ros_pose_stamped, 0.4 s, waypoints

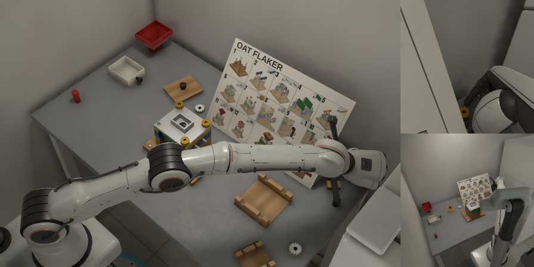R 834 -488 872, 41 29 -87, 57 -82 0, 20, tips 21 37 177, 22 96 178, 9 62 106, -14 57 94, -30 55 85. Base. Camera -110 -724 2101, 45 43 -78, 67 -74 -2
pose: {position: {x: 0.8340, y: -0.4875, z: 0.8719}, orientation: {x: -0.921, y: -0.290, z: -0.247, w: 0.077}}
gripper: {position: 0.0205}
thumb: {thumb_x: 0.0212, thumb_y: 0.0371, thumb_z: 0.1768}
index: {index_x: 0.0215, index_y: 0.0959, index_z: 0.1781}
middle: {middle_x: 0.0090, middle_y: 0.0617, middle_z: 0.1059}
ring: {ring_x: -0.0139, ring_y: 0.0572, ring_z: 0.0937}
little: {little_x: -0.0304, little_y: 0.0554, little_z: 0.0849}
base: {forward: 0.0000, left: 0.0000, turn_left: 0.000}

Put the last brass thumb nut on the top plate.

pose: {position: {x: 0.8342, y: -0.4875, z: 0.8704}, orientation: {x: -0.921, y: -0.290, z: -0.247, w: 0.077}}
gripper: {position: 0.0088}
thumb: {thumb_x: 0.0216, thumb_y: 0.0462, thumb_z: 0.1770}
index: {index_x: 0.0217, index_y: 0.0887, index_z: 0.1782}
middle: {middle_x: 0.0089, middle_y: 0.0616, middle_z: 0.1059}
ring: {ring_x: -0.0139, ring_y: 0.0572, ring_z: 0.0938}
little: {little_x: -0.0302, little_y: 0.0555, little_z: 0.0850}
base: {forward: 0.0000, left: 0.0001, turn_left: 0.001}
